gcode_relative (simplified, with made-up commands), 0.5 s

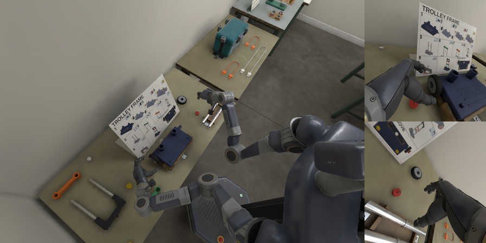R 529 -376 105, -1 -37 -93, 100 -1 0, 88, tips 15 -5 124, 24 98 125, 7 98 125, -10 41 66, -22 39 60. L 566 152 74, 5 -81 -59, -100 0 -8, 82, tips 15 2 125, 23 -95 126, 6 -95 126, -10 -40 66, -22 -40 59. Base. Camera 348 323 1016, 21 -46 -87, -82 -56 10

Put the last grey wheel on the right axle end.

T1 G91 G1 X33.1 Y9.0 Z-11.2 A-4.2 B-0.7 C20.5 S88.1
T2 G91 G1 X0.3 Y0.1 Z-0.1 A0.0 B0.0 C0.0 S82.4
